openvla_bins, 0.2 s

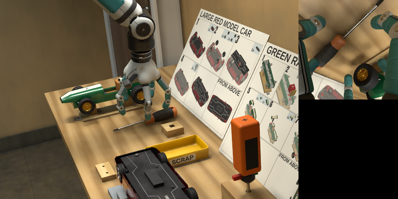R -20 13 1463, 2 86 51, -24 -49 84, 116, tips 0 -66 147, 63 -20 147, 39 54 147, -39 54 147, -63 -21 147. Base. Camera 628, -11 -92 -38

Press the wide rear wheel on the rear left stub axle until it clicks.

112 127 126 110 134 174 187 128 128 128 128 128 128 128 128 128 128 128 128 128 128 128 128 128 128
